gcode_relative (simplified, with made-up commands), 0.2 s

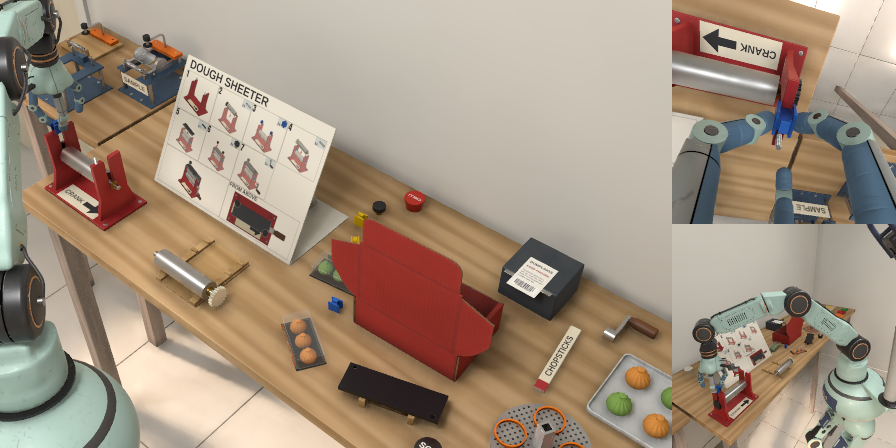R 606 13 1016, -3 2 -100, 89 45 -1, 46, tips 0 -17 146, 13 9 146, -53 31 147. Base. Camera -907 -422 2076, 72 -8 -69, -11 -99 0

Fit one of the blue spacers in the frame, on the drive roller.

G91 G1 X0.0 Y-0.1 Z-5.1 A0.0 B0.0 C0.0 S31.8
